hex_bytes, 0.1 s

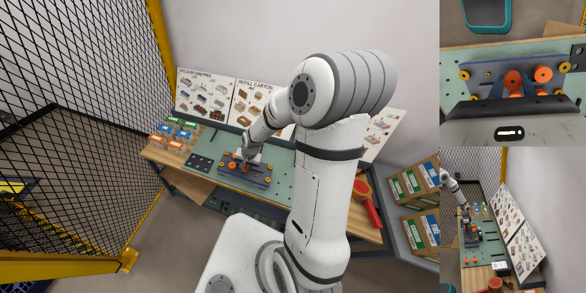R 130 659 381, 0 100 0, -93 0 36, 37. Base. Camera 1573, 0 79 62, 100 0 0

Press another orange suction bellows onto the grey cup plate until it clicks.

800800800800800800FFF800800800
